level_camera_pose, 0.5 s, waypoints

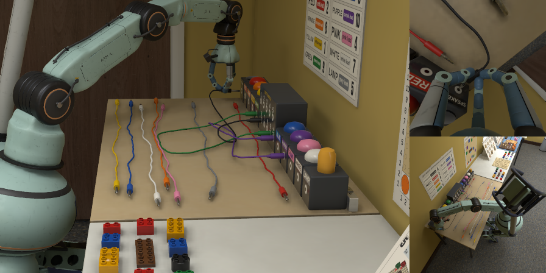R 69 508 2193, -2 100 3, -34 -4 94, 8, tips 0 -15 146, 9 8 144, -6 6 143. Base. Camera 1292, 0 29 96, 100 -1 0
R517627798498600503466496594008t500500500i500500500m500500500 B500500500

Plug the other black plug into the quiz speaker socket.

R519628799502600499467501594010t501528481i488478487m499485496
